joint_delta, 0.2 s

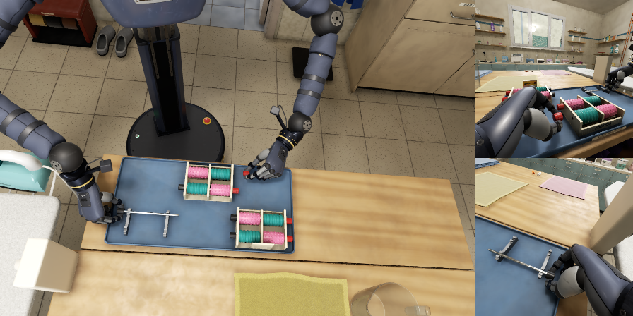R joints 40 57 -71 99 37 -41 86, 531 -243 27, 0 45 -89, 93 -34 -17, 5, tips 15 32 124, 16 60 126, 6 43 73, -10 40 65, -22 39 59. L joints 41 51 -80 79 7 25 90, 527 149 45, 2 -76 -65, -87 30 -38, 5, tips 16 -33 124, 16 -60 125, 7 -45 63, -10 -43 56, -22 -42 51. Torso joints 827. Camera 856 -84 937, -39 22 -89, 31 95 10

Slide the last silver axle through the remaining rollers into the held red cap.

R501501501502501499500495t502517494i503482493m500500497r500500497l501500497 L500500500500500500500495t501487496i502512496m500500500r500501500l500500500
